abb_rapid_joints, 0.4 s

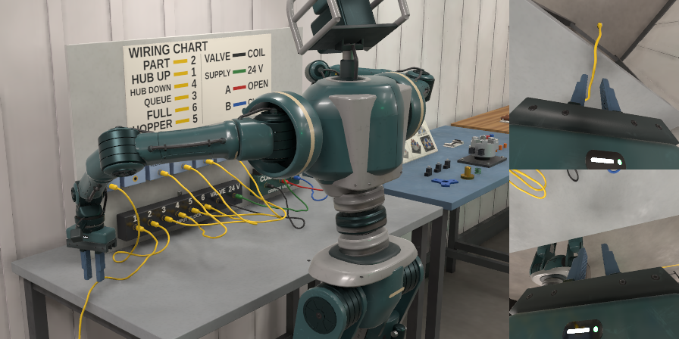R joints 95 75 -83 125 -70 108 -127, 299 -306 277, -26 0 -97, 1 -100 0, 28. L joints 89 59 -120 82 -86 60 -47, 469 410 45, -1 0 -100, 93 37 -1, 24. Torso joints 493. Base. Camera -870 1281 723, 66 -71 -26, -73 -68 -1
T_ROB_R: MoveAbsJ [95.1,74.7,-83.4,124.6,-69.9,108.1,-126.9], vmax, fine, tool0;
T_ROB_R: g_MoveTo 27.5;
T_ROB_L: MoveAbsJ [88.9,59.5,-119.7,82.1,-85.8,59.8,-46.7], vmax, fine, tool0;
T_ROB_L: g_MoveTo 24.3;
Set_torso [492.6];
Set_base [0.0,0.0,0.0];

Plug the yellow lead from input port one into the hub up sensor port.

T_ROB_L: MoveAbsJ [85.7,59.6,-120.1,81.6,-86.9,56.4,-50.0], vmax, fine, tool0;
Set_base [0.1,0.0,0.0];
